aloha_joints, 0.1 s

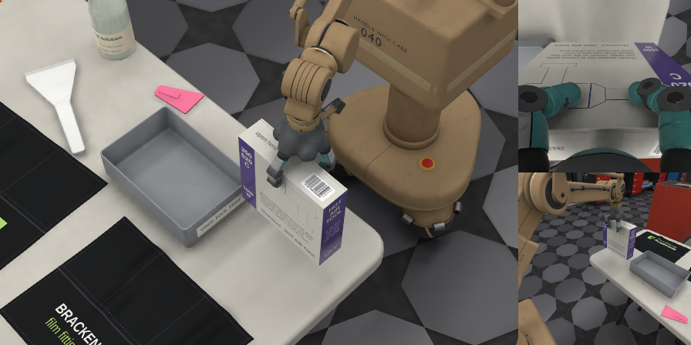R joints -20 54 100 -2 85 -40, 733 243 1006, 9 -1 -100, 50 86 4, 70, tips 0 -38 117, 33 19 118, -51 30 120. Torso joints 74. Camera 1443 954 2348, -38 -45 -81, -72 69 -4
[-0.343, 0.939, 1.753, -0.035, 1.486, -0.700, 0.52, 0.000, -0.038, 0.117, 0.033, 0.019, 0.118, -0.051, 0.030, 0.120, 0.074]

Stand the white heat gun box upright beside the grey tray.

[-0.361, 0.959, 1.833, -0.036, 1.481, -0.682, 0.41, 0.000, -0.026, 0.112, 0.013, 0.008, 0.105, -0.013, 0.007, 0.104, 0.074]
